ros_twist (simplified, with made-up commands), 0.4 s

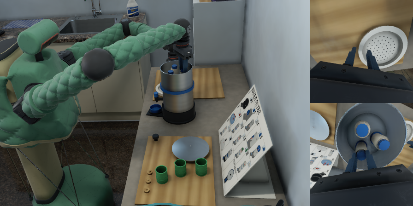R 792 -14 283, 0 1 -100, -51 86 0, 26. L 728 315 71, 0 0 -100, -42 -91 0, 32. Base. Camera 832 -1430 984, -12 84 -53, 99 9 -8

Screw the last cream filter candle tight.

right_twist: {linear: {x: 0.001, y: 0.000, z: -0.001}, angular: {x: 0.01, y: 0.00, z: -2.21}}
right_gripper: {position: 0.017}
left_twist: {linear: {x: 0.000, y: 0.000, z: 0.000}, angular: {x: 0.00, y: 0.00, z: 0.00}}
left_gripper: {position: 0.032}
cmd_vel: {linear: {x: 0.000, y: 0.000}, angular: {z: 0.000}}
